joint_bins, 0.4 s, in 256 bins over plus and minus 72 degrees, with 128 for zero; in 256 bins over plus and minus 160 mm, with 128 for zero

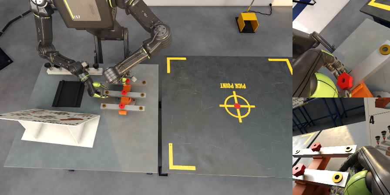R joints 22 20 -57 105 10 -38 91, 431 107 81, 2 84 -54, 100 -3 -1, 13, tips 16 26 124, 17 65 125, 6 45 63, -10 43 56, -22 42 51. L joints 85 41 -106 99 110 -96 -134, 349 216 103, 0 -1 -100, 98 -18 0, 28, tips 15 -25 125, 24 -69 126, 6 -66 125, -9 -40 59, -21 -40 53. Torso joints 413. Base. Camera 898 385 965, -45 -4 -89, -4 100 -3

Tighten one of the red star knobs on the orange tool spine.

128 128 128 128 128 128 128 1 128 128 128 128 128 128 128 128 128 128 128 128 128 128 128 124 142 134 128 139 146 161 136 128 136 128 128 120 128 128 116 128 128 128 131 127 129 132 129 128 128 128
